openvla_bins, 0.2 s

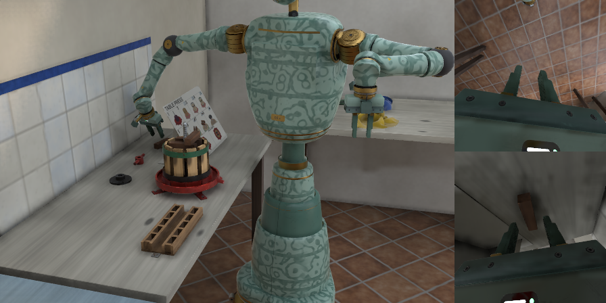R -339 -84 2374, 24 71 66, -85 -17 50, 48. L 418 -56 1530, 2 93 36, 100 1 -8, 32. Base. Camera 821, -2 -94 -35

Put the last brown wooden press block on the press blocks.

128 129 129 128 128 128 111 128 128 128 128 128 128 74 128 128 128
